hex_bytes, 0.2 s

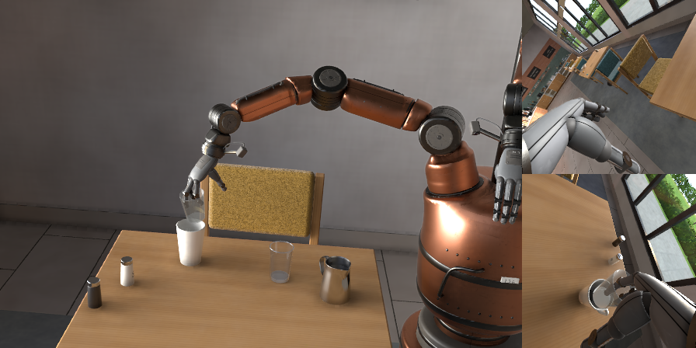R -102 756 1608, 24 96 14, -82 28 -51, 81, tips 8 -11 103, 16 65 105, 0 103 103, -10 65 102. L 494 541 1165, 0 100 0, 32 0 95, 81, tips 13 10 103, 18 -89 104, 3 -89 105, -11 -90 102. Camera 952, 2 39 92, 100 -5 0

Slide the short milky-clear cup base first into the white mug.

79886F84080580B8140008008008008037EB8058437FE80C80080C808800800800800800800000800800800800800800800800800800800800
